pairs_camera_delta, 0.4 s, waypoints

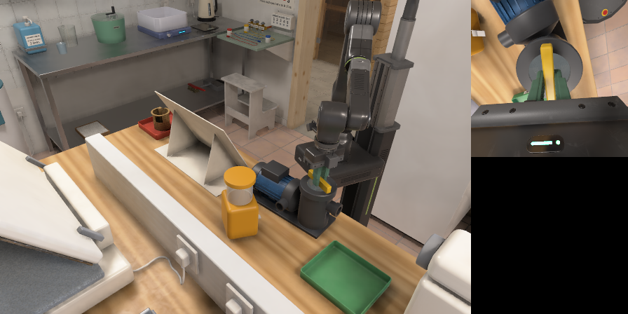R 258 72 1087, 0 82 57, 91 -24 35, 16. Base. Camera 854, 0 -82 -57

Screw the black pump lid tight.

position x=+0 y=+1 z=+0 rotation rx=-0.1 ry=+37.7 rz=+26.2 grip=-15 | base forward=+0 left=+0 turn_left=+0.0
